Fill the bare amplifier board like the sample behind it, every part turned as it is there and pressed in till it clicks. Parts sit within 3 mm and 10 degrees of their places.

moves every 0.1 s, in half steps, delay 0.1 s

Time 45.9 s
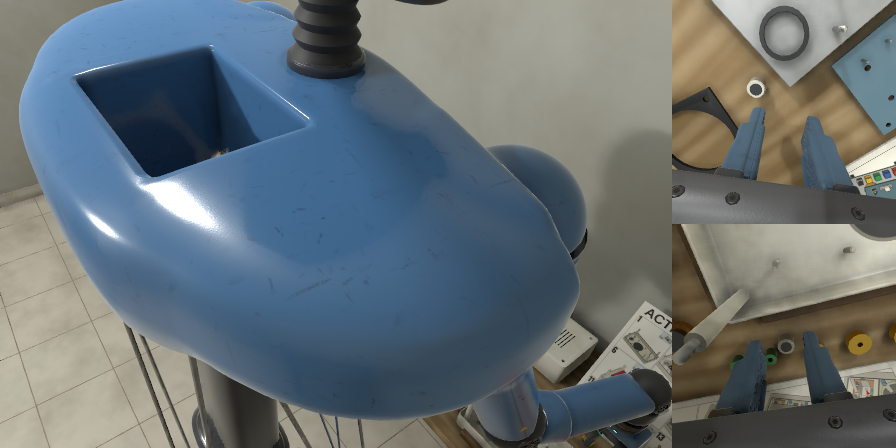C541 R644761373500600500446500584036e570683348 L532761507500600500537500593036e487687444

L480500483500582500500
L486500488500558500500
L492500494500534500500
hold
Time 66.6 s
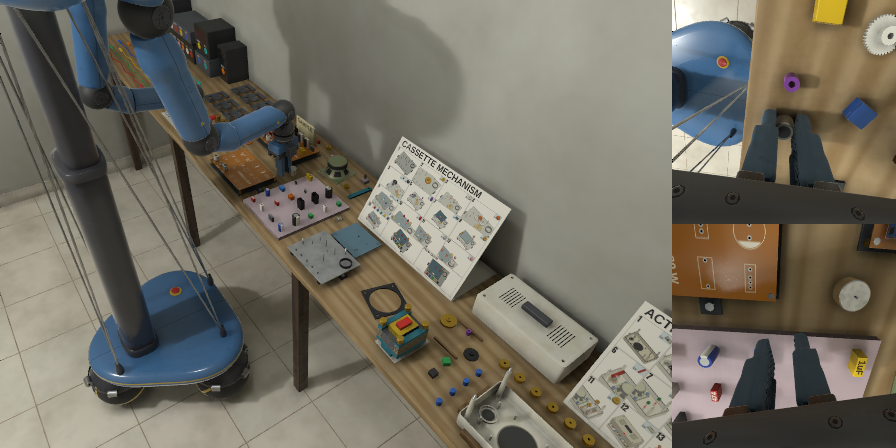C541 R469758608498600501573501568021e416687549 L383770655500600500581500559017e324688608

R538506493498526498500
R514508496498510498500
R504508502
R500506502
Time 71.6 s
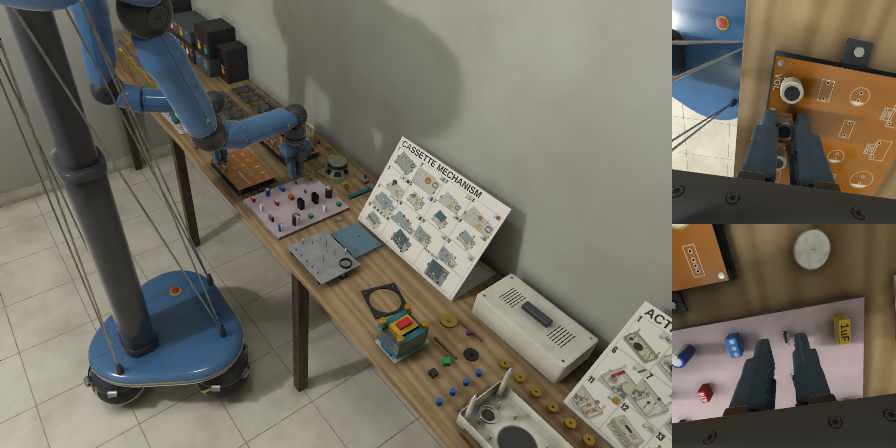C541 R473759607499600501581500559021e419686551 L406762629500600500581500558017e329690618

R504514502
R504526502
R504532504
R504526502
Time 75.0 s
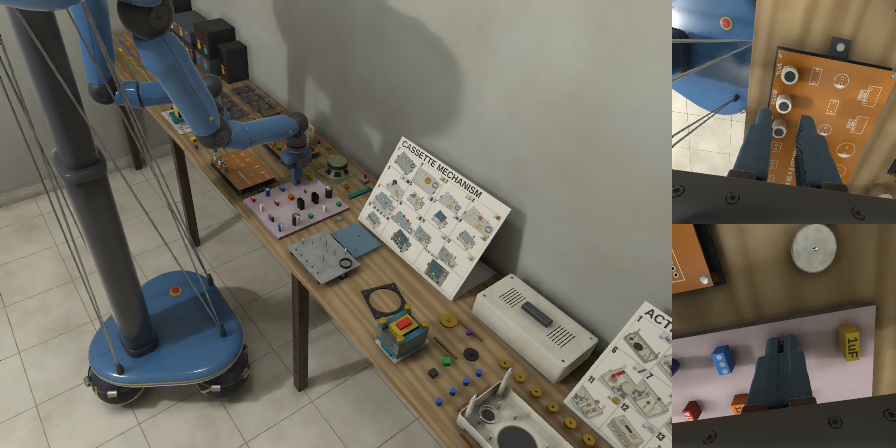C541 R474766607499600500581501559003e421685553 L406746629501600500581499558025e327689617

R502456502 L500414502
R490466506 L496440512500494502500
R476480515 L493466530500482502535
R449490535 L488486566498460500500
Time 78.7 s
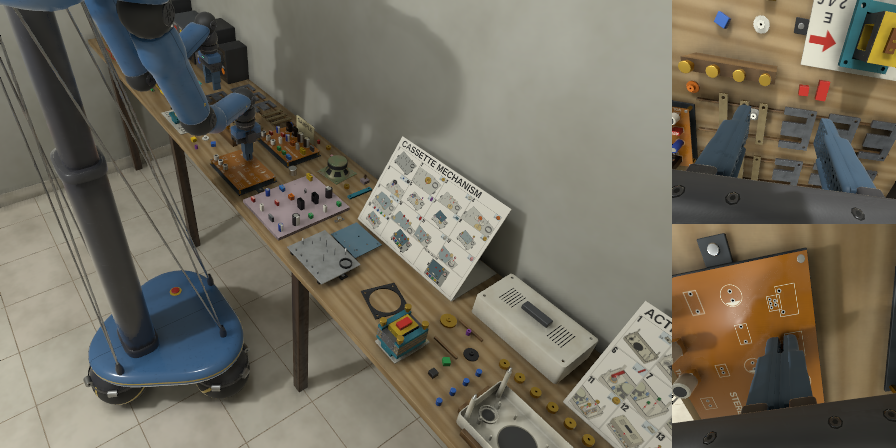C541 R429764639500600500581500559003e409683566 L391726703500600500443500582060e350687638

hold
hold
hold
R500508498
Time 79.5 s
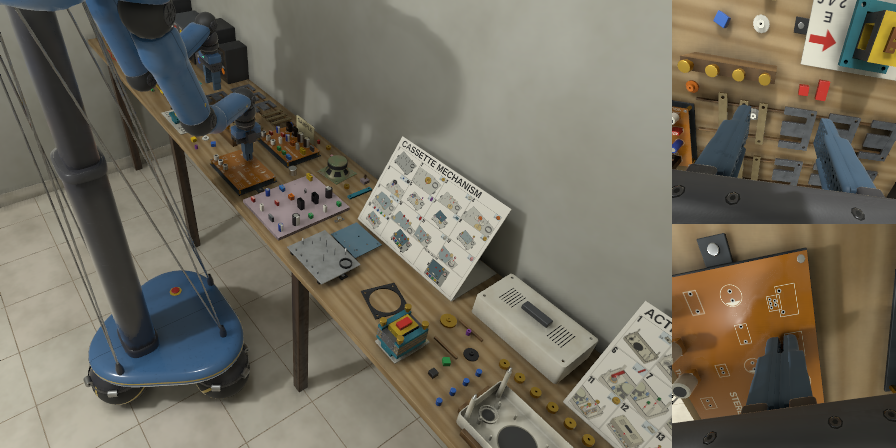C541 R429764639500600500581500559003e409683565 L391726703500600500443500582060e350687638

hold
hold
hold
hold
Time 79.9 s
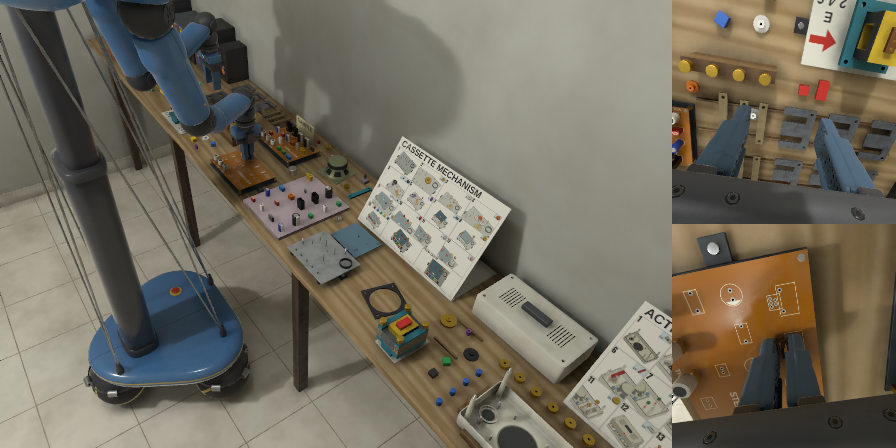C541 R429764639500600500581500559011e409683565 L391726703500600500443500582060e350687638

R500498500
R500488500
R502478500
R508476492
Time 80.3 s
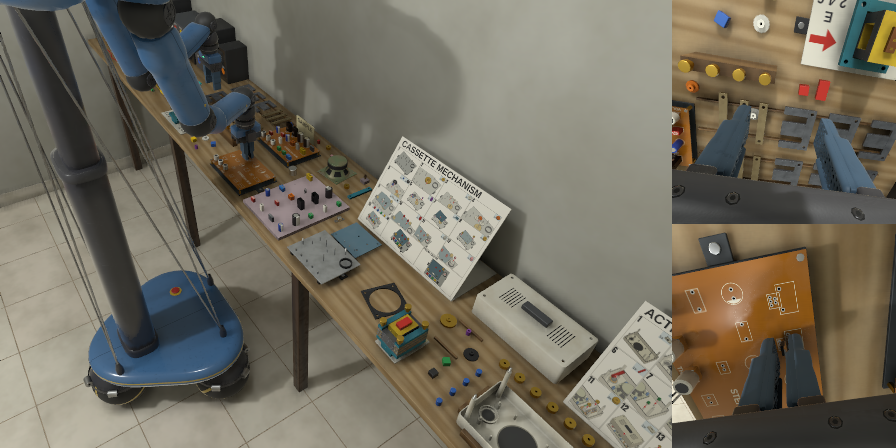C541 R429762639500600500581500559011e409683565 L391726703500600500443500582060e350687638

R521478481500500500509
R547488461
R572496442
R586500430
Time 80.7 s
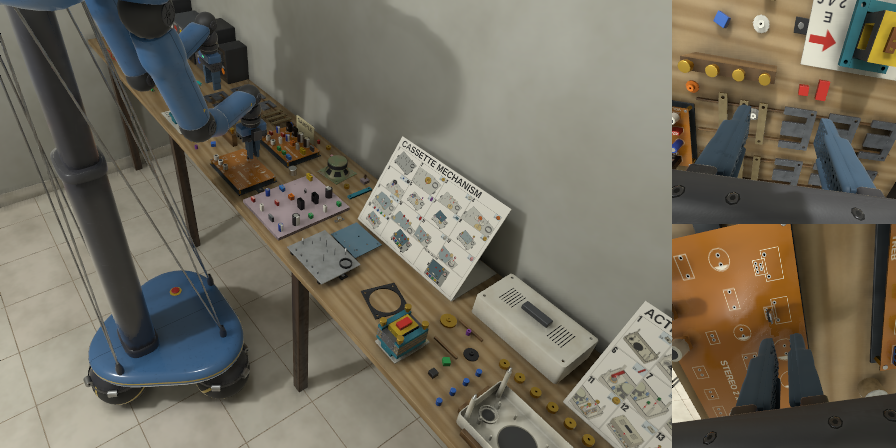C541 R437759633500600500581500559020e409685560 L391726703500600500443500582060e350687638

R590500426
R590500424
R592500424
R592500426
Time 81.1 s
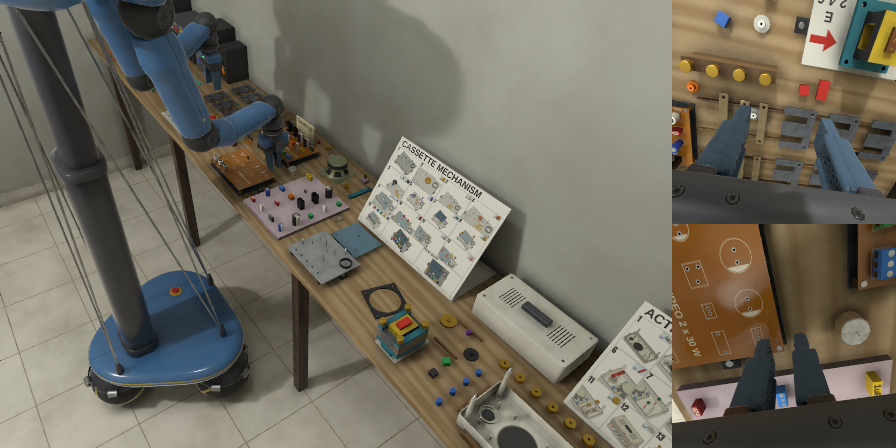C541 R457759616499600501581500559020e412687551 L391726703500600500443500582060e350687638

R590500426
R588500428
R580500434
R557502456
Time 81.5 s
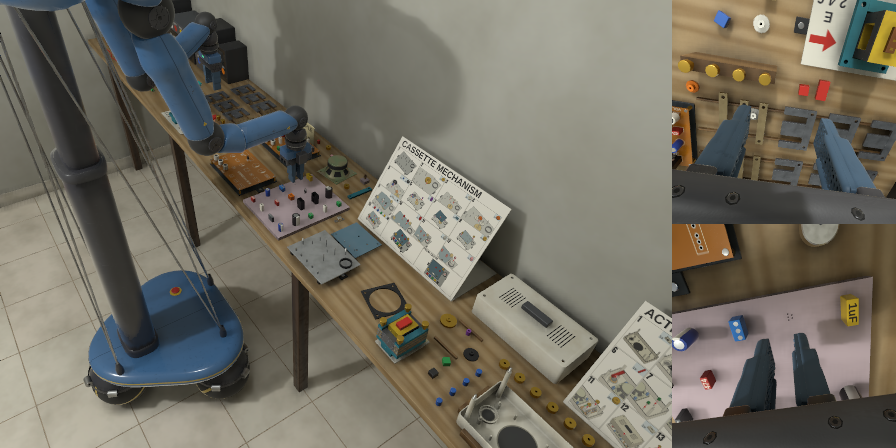C541 R476759600499600501581500559020e417687547 L391726703500600500443500582060e350687638

R531504477
R512504490
R502504498
hold
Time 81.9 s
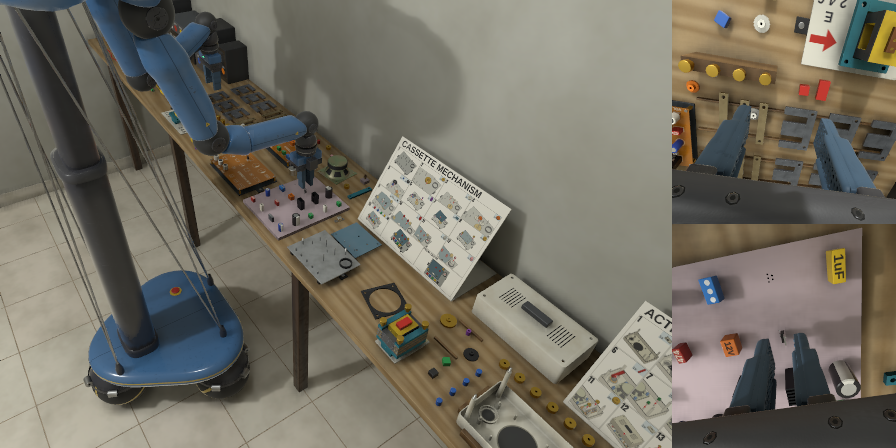C541 R483760595500600500581500559020e420686547 L391726703500600500443500582060e350687638

hold
R500500500
hold
hold
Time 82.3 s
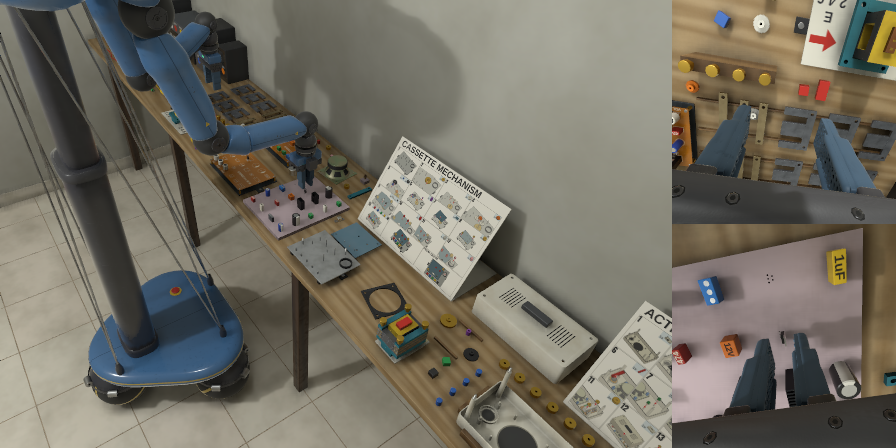C541 R482760595500600500581500559020e420686547 L391726703500600500443500582060e350687638

R500504500
R500512500
R500522500
R500530500
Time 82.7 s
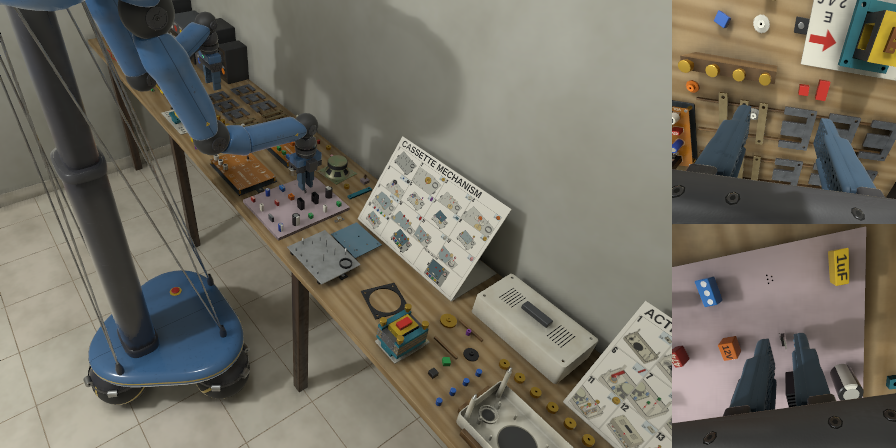C541 R483762595500600500581500559020e421686547 L391726703500600500443500582060e350687638

R500526500
R500516500
hold
hold
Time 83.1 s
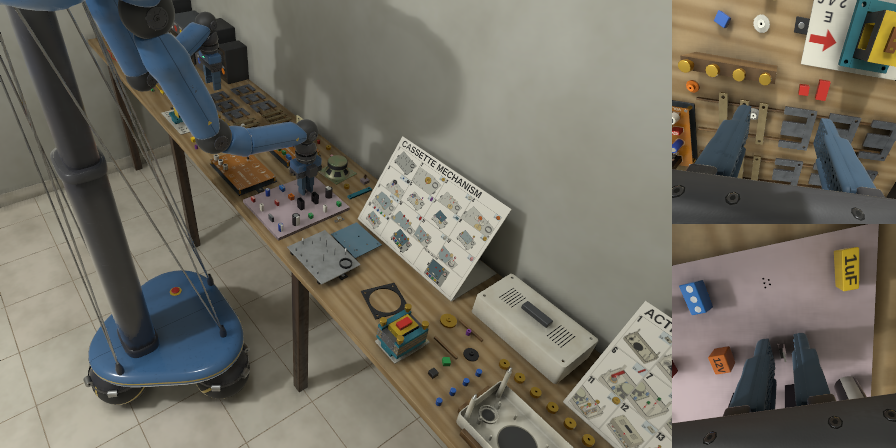C541 R483767595500600500581500559020e422686548 L391726703500600500443500582060e350687638

R498500500500502500480
hold
hold
hold
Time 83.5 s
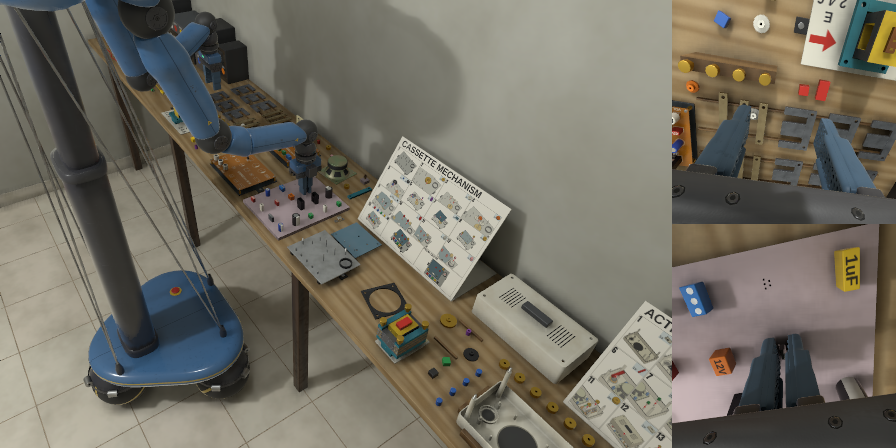C541 R482767595500600500582500558004e422686548 L391726703500600500443500582060e350687638

hold
hold
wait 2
R500490500
R500480500
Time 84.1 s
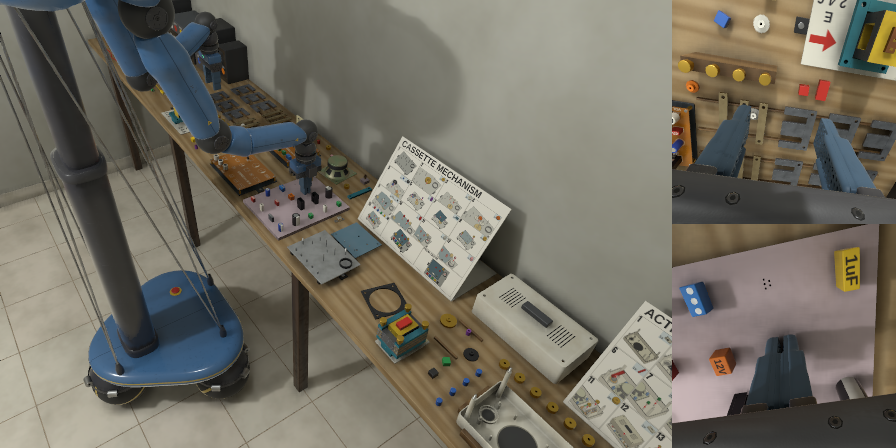C541 R482767595500600500582500558003e422686548 L391726703500600500443500582060e350687638

R500464500
R498452500
R492458508
R480474517
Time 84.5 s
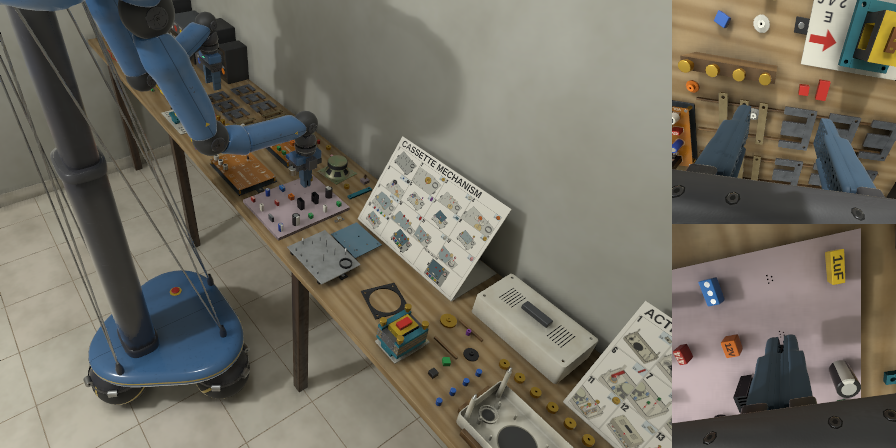C541 R482758596500600500582500558003e420686547 L391726703500600500443500582060e350687638

R455488539
R434498558
R420500570
R416500574
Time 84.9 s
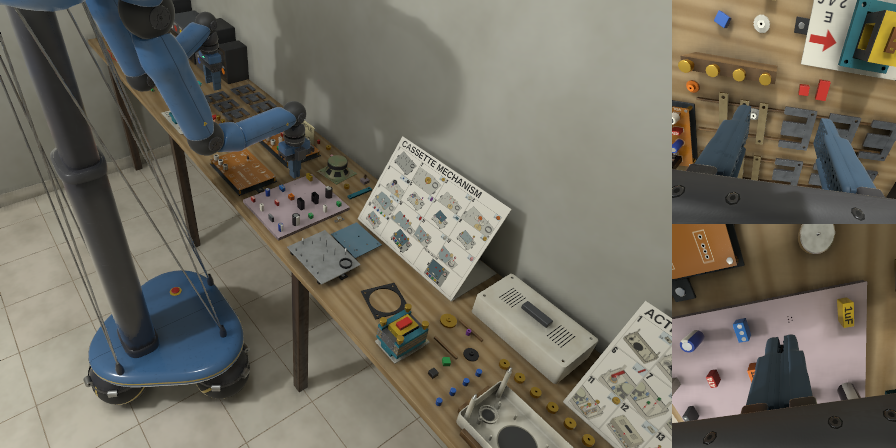C541 R471756606500600500582500558003e417687548 L391726703500600500443500582060e350687638

R414500576
R414498576
R414498576
R414500574
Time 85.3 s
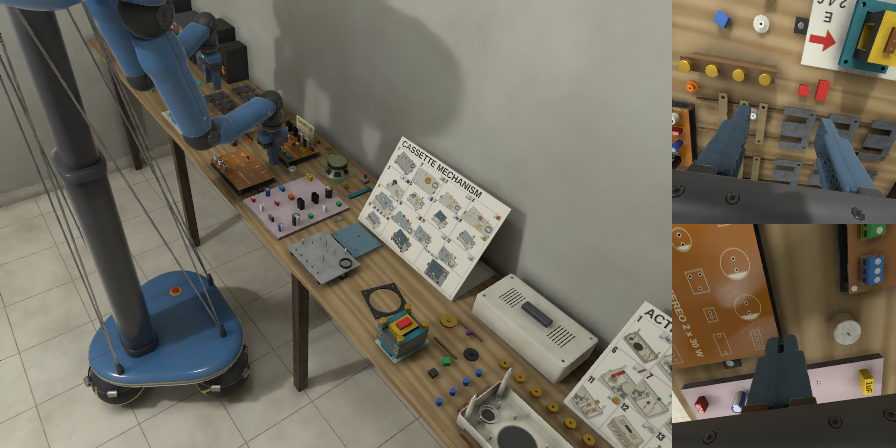C541 R452756622500600500581500558003e413686553 L391726703500600500443500582060e350687638

R416500574
R416500576
R418498572
R426500566
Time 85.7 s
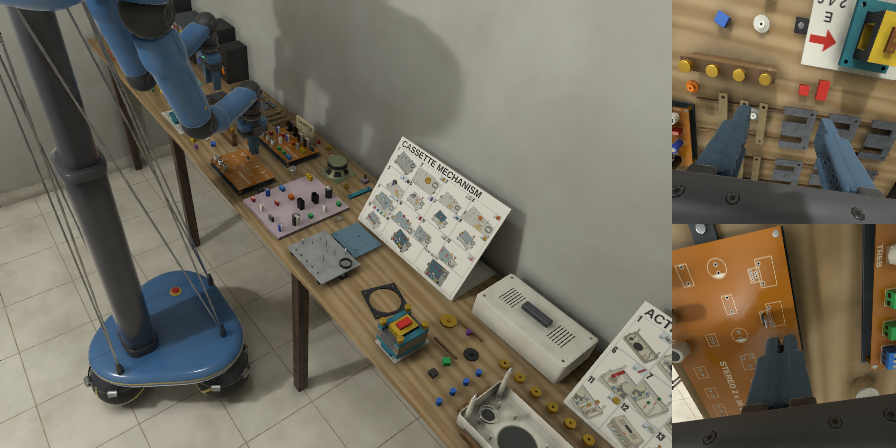C541 R433756639500600500582500558003e410684562 L391726703500600500443500582060e350687638

R449510547
R471518525
R490522508
R498520500
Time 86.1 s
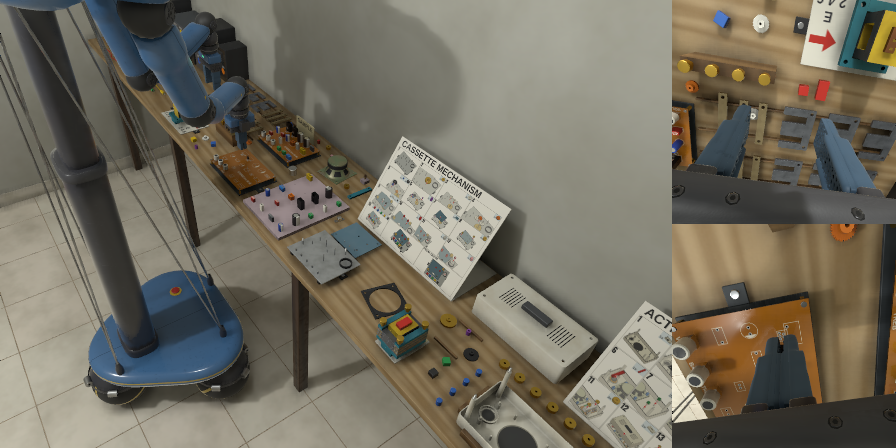C541 R423760648500600500582500558003e408680572 L391726703500600500443500582060e350687638

R502512498
hold
hold
hold
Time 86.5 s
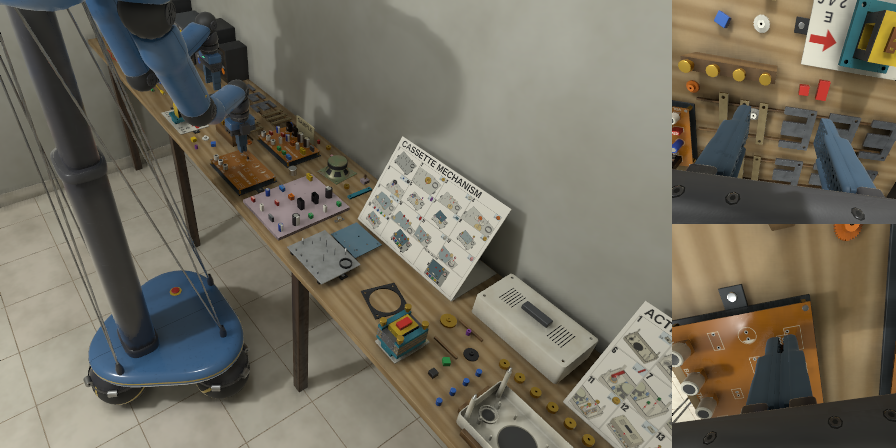C541 R423761648500600500582500558003e408679573 L391726703500600500443500582060e350687638

hold
R500504500
R500508500
R500508500
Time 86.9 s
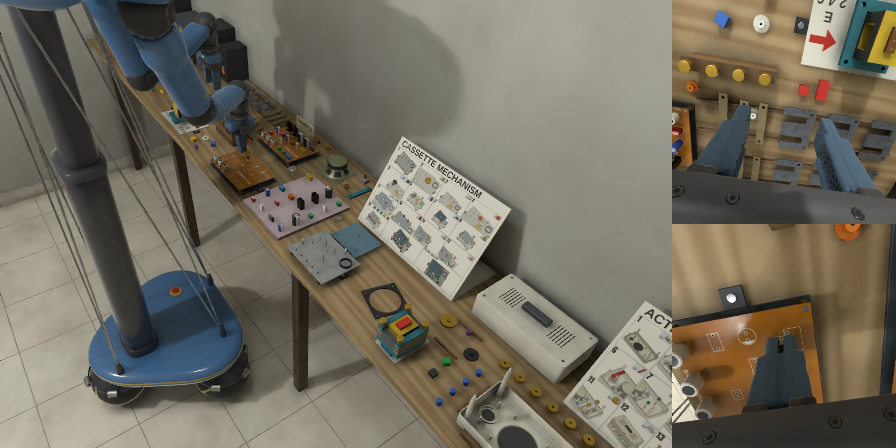C541 R423762648500600500582500558003e408679573 L391726703500600500443500582060e350687638

R498508500
R500508500
R500510500
R500512500
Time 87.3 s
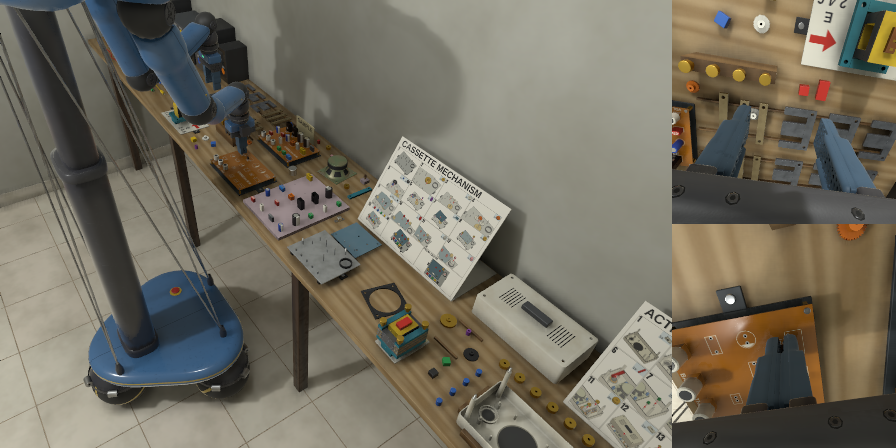C541 R423763648500600500581500558003e408679573 L391726703500600500443500582060e350687638

R500514500
R500516500
R500516500
R500516500
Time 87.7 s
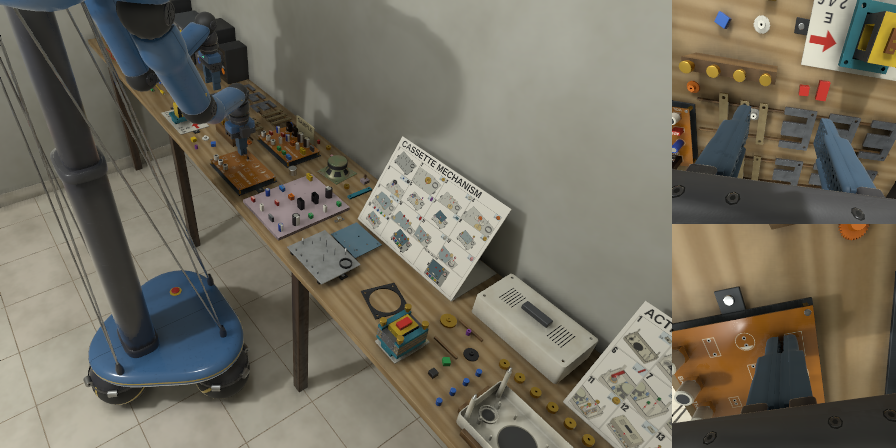C541 R423764648500600500581500558003e408678575 L391726702500600500443500582060e350687638

hold
hold
R500508500
R500502498500500500510
R500500500500500500508
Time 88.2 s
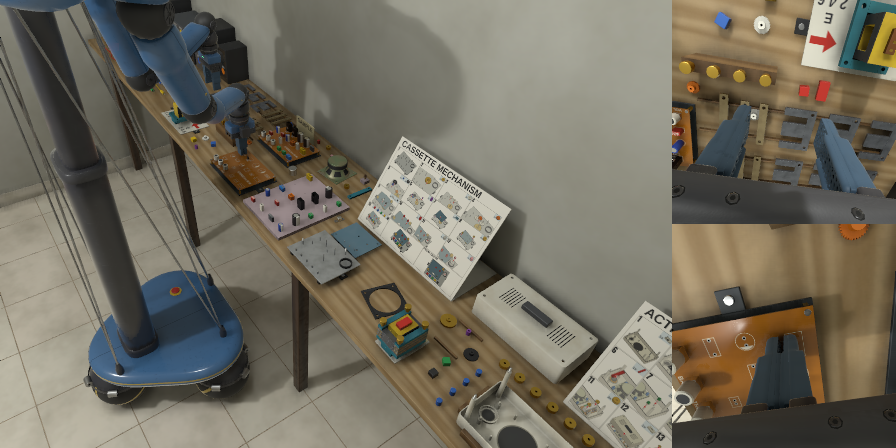C541 R423764648500600500581500558003e408678574 L391726702500600500443500582060e350687638

hold
hold
hold
hold
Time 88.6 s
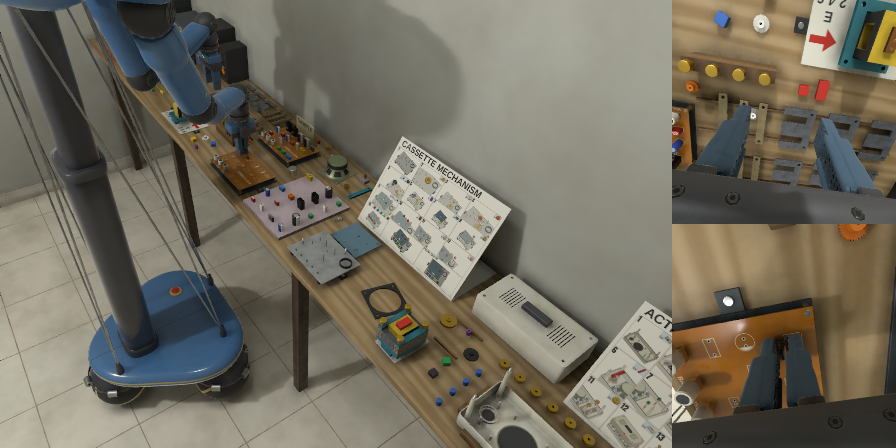C541 R423764648500600500581500558011e408679574 L391726703500600500443500582060e350687638

R500498498
R500488498
R500478498
R502474490
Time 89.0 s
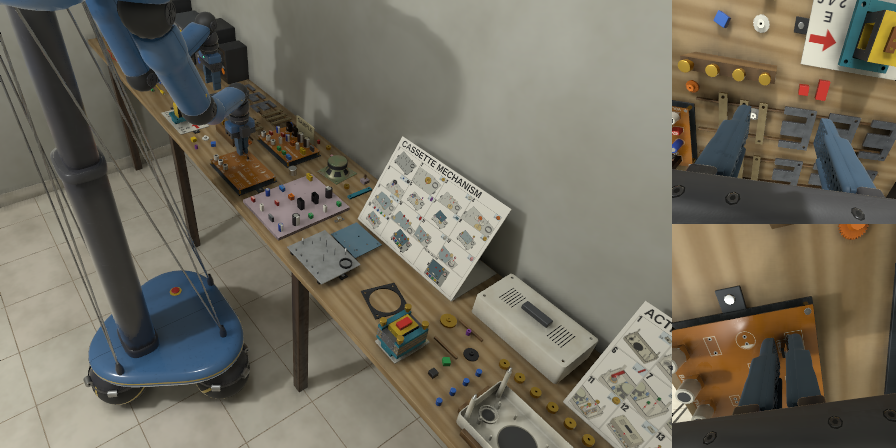C541 R423763648500600500581500558011e408680572 L391726703500600500443500582060e350687638

R507476474500500500514
R516486440
R522496413
R527502395
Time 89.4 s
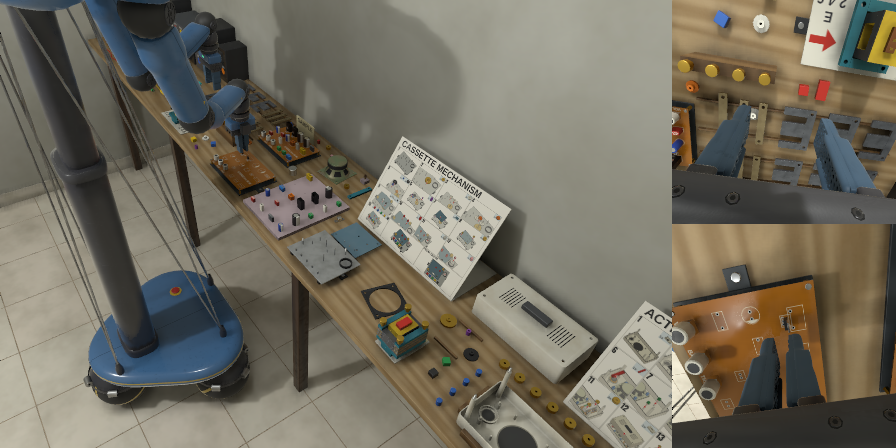C541 R425758638500600500581500558023e407685559 L391726703500600500443500582060e350687638

R529502389
R529500387
R529500389
R529502389498498500500
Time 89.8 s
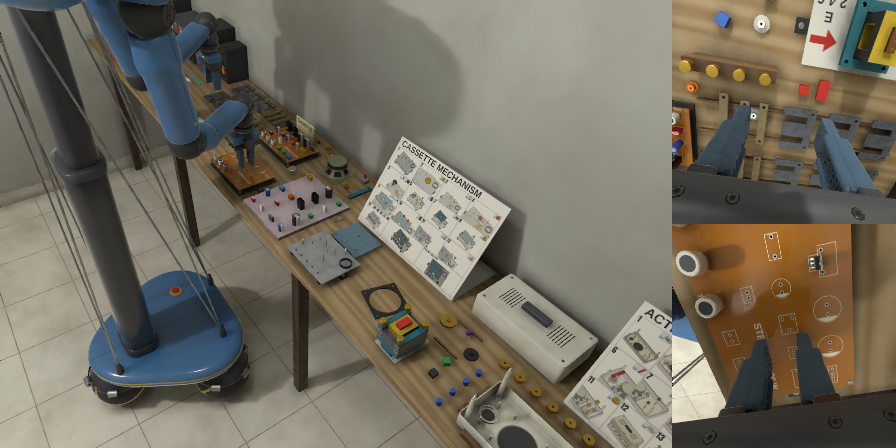C541 R431758617500600501581500558025e404689542 L391726703500600500443500582060e350687638

R529502389
R527500393
R525502403
R518506432
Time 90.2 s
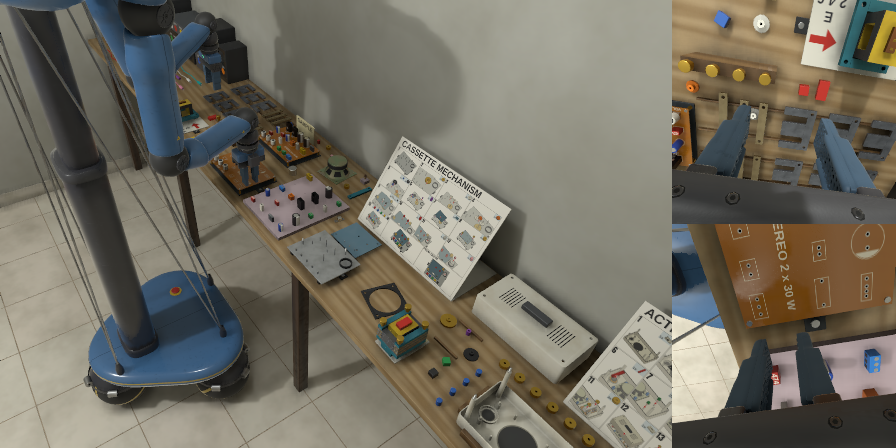C541 R437758593499600500581500559025e396690525 L391726703500600500443500582060e350687638

R511510464
R504512486
R502510498
R500506500
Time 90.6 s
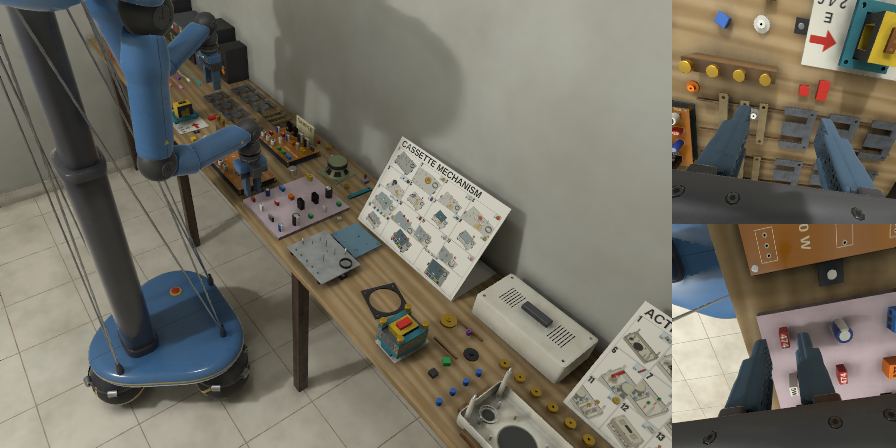C541 R440760583500600500581500559025e391689520 L391726703500600500443500582060e350687638

hold
hold
hold
hold
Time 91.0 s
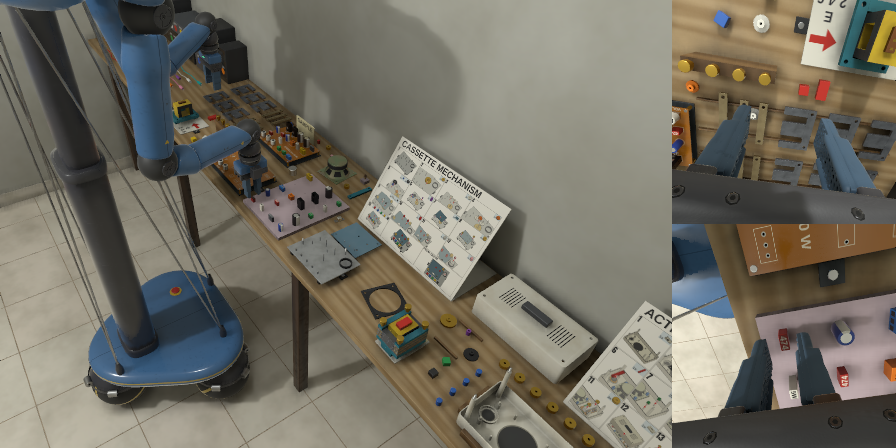C541 R440761583500600500581500559025e391689520 L391726703500600500443500582060e350687638

R500504500
R502510500
R502520500
R500528500
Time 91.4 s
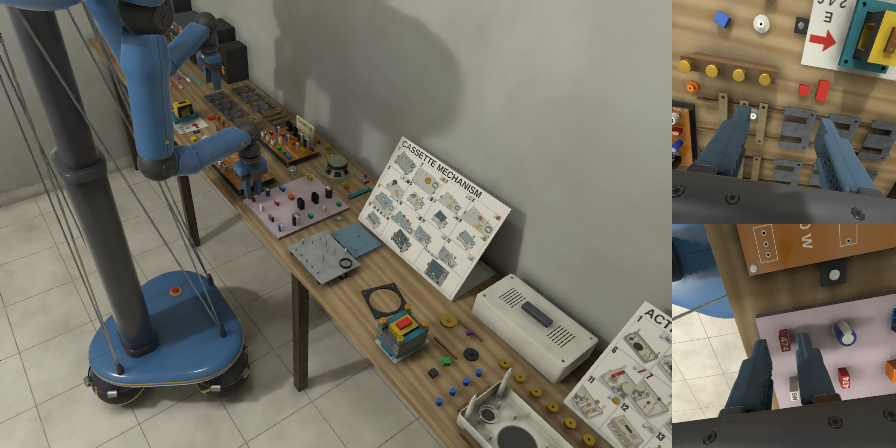C541 R440762583500600500581500559025e392689521 L391726703500600500443500582060e350687638

R500524500
R500514500
hold
hold
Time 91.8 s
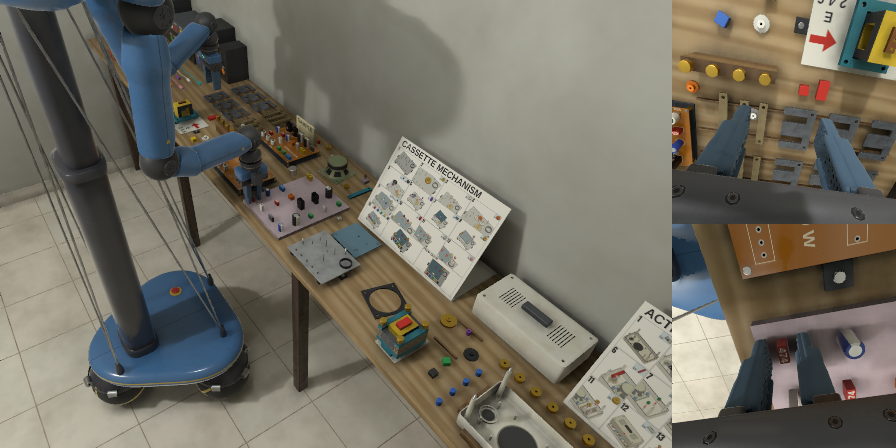C541 R440767583500600500581501559025e392689521 L391726703500600500443500582060e350687638

R500500500500500500475
hold
hold
hold
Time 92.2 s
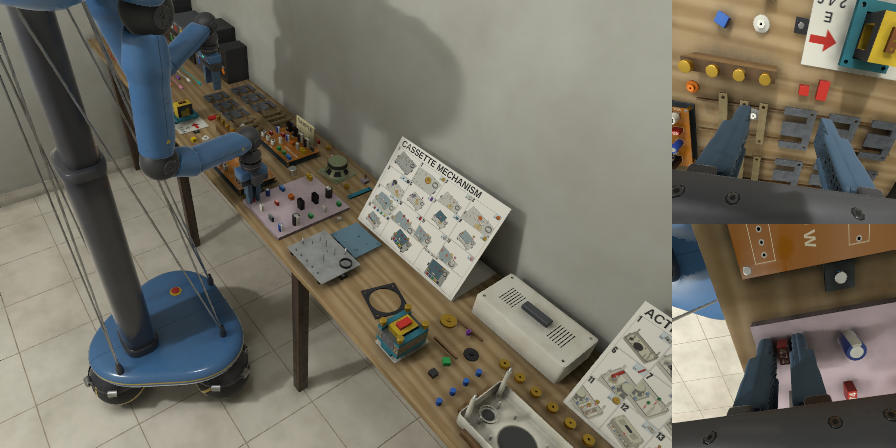C541 R440767583500600500581501559008e392689522 L391726703500600500443500582060e350687638

hold
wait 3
R500490500
R500478500
R498460500
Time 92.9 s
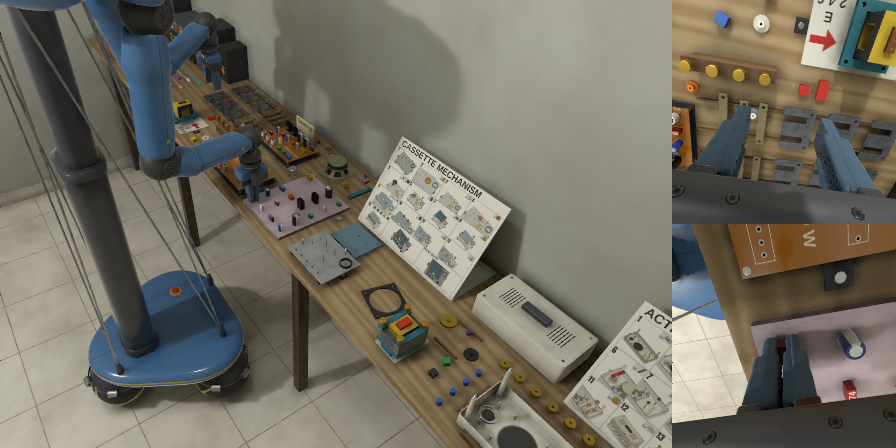C541 R440766583500600500581500559008e392689521 L391726703500600500443500582060e350687638

R498448502
R494456510
R487474522500500500500
R473488551
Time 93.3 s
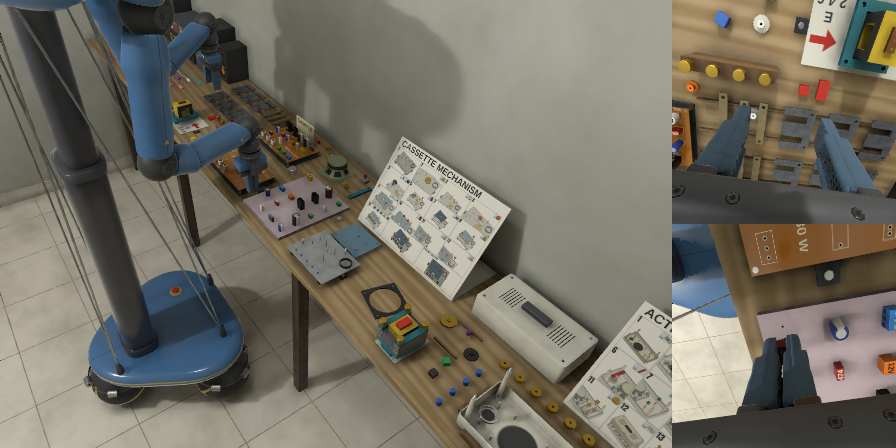C541 R439757584500600500581500559008e392689520 L391726703500600500443500582060e350687638

R458496579
R450500593
R445500599
R443500601
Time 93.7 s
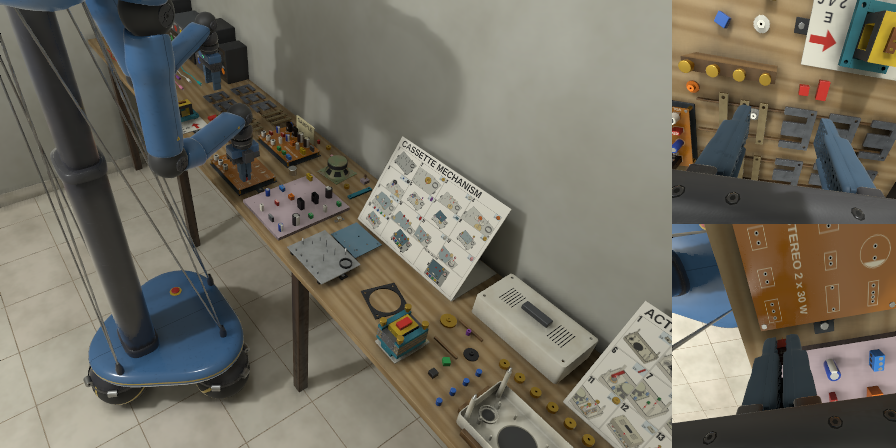C541 R431756599500600499581500559008e398690527 L391726703500600500443500582060e350687638

R443500599
R445500599
R445498599
R447498595
